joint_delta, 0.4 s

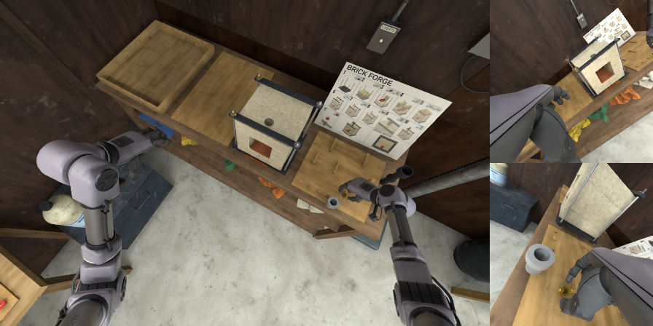R joints 4 30 66 69 -52 -68, 428 -436 32, 3 2 -100, 79 61 4, 16, tips 15 25 124, 22 67 125, 5 44 75, -11 40 66, -27 38 60. L joints 9 20 131 36 -100 -8, 450 271 361, 0 0 -100, -86 50 0, 96, tips 15 25 117, 27 -118 116, 5 -119 117, -17 -119 114, -42 -113 95. Torso joints 786. Base. Head 0 68. Camera 216 0 934, 37 0 -93, 0 -100 0

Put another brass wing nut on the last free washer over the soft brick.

R508493479501505484496t500505500i500497500m500500500r500500501l500499499 L500501500501500501500t500500500i500499499m500499501r500500500l500498499 B500500500
